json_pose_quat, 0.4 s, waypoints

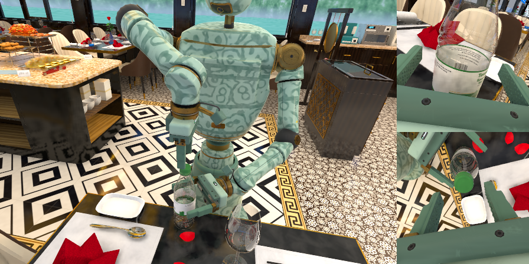R 551 -59 249, -1 0 -100, 100 -2 -1, 60. L 553 -62 95, 58 -82 1, -82 -58 0, 110. Camera 1031 45 591, -87 -13 -48, -17 98 5
{"right": {"position": [0.551, -0.059, 0.249], "rotation": [0.005, -0.714, -0.700, 0.003], "gripper": 0.060}, "left": {"position": [0.553, -0.062, 0.095], "rotation": [0.325, 0.625, -0.325, 0.631], "gripper": 0.110}}

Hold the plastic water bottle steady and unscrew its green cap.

{"right": {"position": [0.552, -0.059, 0.246]}, "left": {"position": [0.559, -0.069, 0.095], "rotation": [0.323, 0.627, -0.325, 0.630]}}
